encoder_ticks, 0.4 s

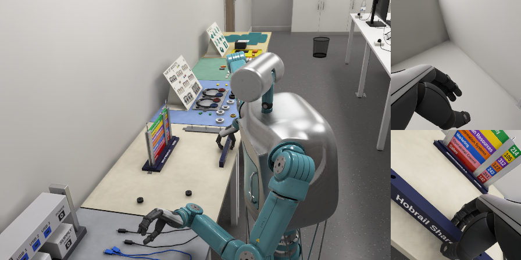R joints 13 114 -105 122 110 49 -7, 121 -538 28, 0 0 -100, 93 -37 0, 37, tips 15 21 124, 21 72 125, 4 73 125. L joints 35 21 -57 100 94 98 -102, 542 236 221, 70 70 -17, -13 -12 -98, 32, tips 14 -23 125, 21 -70 125, 4 -70 125. Torso joints 264. Base. Camera 445 1057 1005, -9 -88 -47, -99 13 -6
2195,3343,858,3436,3301,2602,1973,37,15,21,124,21,72,125,4,73,125,2445,2284,1396,3182,3120,3159,893,32,14,-23,125,21,-70,125,4,-70,125,264,0,0,2048

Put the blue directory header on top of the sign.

2195,3344,858,3436,3301,2602,1973,25,16,26,124,21,65,125,4,66,125,2445,2284,1396,3181,3120,3159,893,32,14,-23,125,21,-70,125,5,-70,125,264,0,0,2048
